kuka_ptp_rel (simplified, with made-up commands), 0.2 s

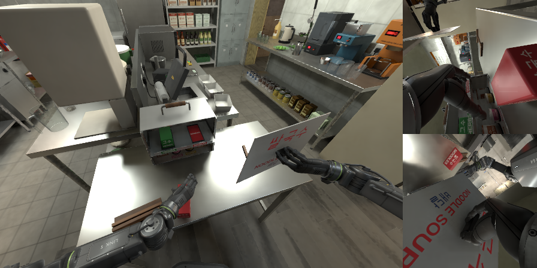R joints 9 78 -33 100 2 53 -29, 479 -285 262, 87 49 3, -49 87 0, 35, tips 12 20 104, 18 52 104, 2 82 105, -11 56 102, -23 58 92. L joints 2 43 -58 126 -49 -44 19, 409 90 109, 84 22 -50, -38 89 -26, 79, tips 12 6 105, 18 -85 106, 3 -85 105, -11 -85 102, -23 -84 88. Torso joints 758. Base. Camera 134 3 672, 72 4 -70, 5 -100 0

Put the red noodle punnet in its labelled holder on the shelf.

R: GRIP(19.3)
L: PTP_REL {A1 1.01, A2 3.77, A3 -4.00, A4 1.22, A5 1.21, A6 2.69, A7 -7.22}
L: GRIP(78.4)
